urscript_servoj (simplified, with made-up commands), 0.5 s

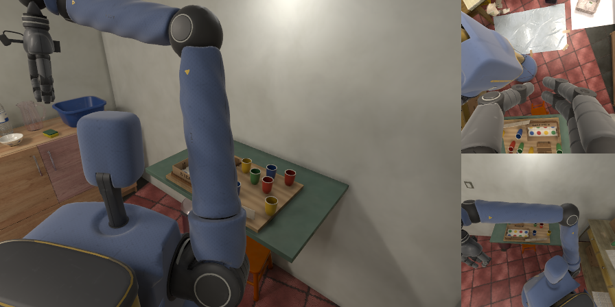R joints 159 -8 -104 75 57 98 -99, 287 354 557, -21 1 -98, 60 79 -12, 14, tips 0 -19 176, 15 18 178, -15 18 178. Torso joints 522. Camera -330 -344 803, 85 19 -49, 23 -97 2
servoj([2.7731, -0.1336, -1.8124, 1.3172, 0.9987, 1.7099, -1.7259])
rq_move(231)
set_thumb([0.000, -0.019, 0.176])
set_index([0.015, 0.018, 0.178])
set_middle([-0.015, 0.018, 0.178])
set_torso([0.522])

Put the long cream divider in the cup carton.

servoj([2.7351, -0.0087, -1.8446, 1.4563, 0.6393, 1.5511, -1.4236])
rq_move(229)
set_thumb([0.000, -0.020, 0.176])
set_index([0.015, 0.019, 0.179])
set_middle([-0.015, 0.019, 0.179])
